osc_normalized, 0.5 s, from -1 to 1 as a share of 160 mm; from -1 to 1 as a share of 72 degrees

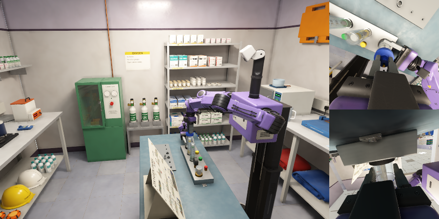R 433 -140 79, -3 99 -15, -100 -4 0, 51. L 430 -144 177, 0 0 -100, 29 -96 0, 23. Base. Camera 727 1163 792, -8 -95 -32, -100 9 -1

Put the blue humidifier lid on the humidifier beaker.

[0.000, 0.000, 0.000, 0.000, 0.000, 0.000, 0.13, 0.010, 0.015, -0.047, -0.023, -0.006, 0.000, 1.00, 0.000, 0.000, 0.000]
